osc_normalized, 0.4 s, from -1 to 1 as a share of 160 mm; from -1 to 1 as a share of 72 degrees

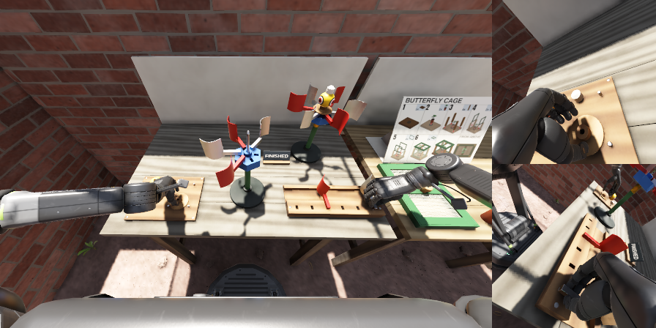R 354 -484 45, 0 0 -100, 2 100 0, 7, tips 15 34 124, 21 56 126, 4 56 125, -13 54 122, -27 54 110. L 379 269 55, 3 -8 -100, -94 -33 0, 46, tips 15 -16 124, 21 -77 125, 4 -77 126, -12 -78 122, -28 -80 109. Base. Head 0 50. Camera 68 -1 617, 64 0 -77, 0 -100 0

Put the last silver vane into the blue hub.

[0.002, -0.004, 0.147, 0.000, 0.000, 0.000, 1.00, 0.007, 0.058, -0.046, -0.002, -0.039, -0.024, 0.004, -0.030, -0.014, 0.004, -0.023, -0.014, -0.001, -0.013, -0.005, 0.003, -0.003, -0.001, 0.000, 0.000, 0.000, 0.04, 0.000, 0.000, 0.000, 0.000, 0.000, 0.000, 0.000, 0.000, 0.000, 0.000, 0.000, 0.000, 0.000, 0.000, 0.000, 0.000, 0.000, 0.000, 0.000, 0.000]
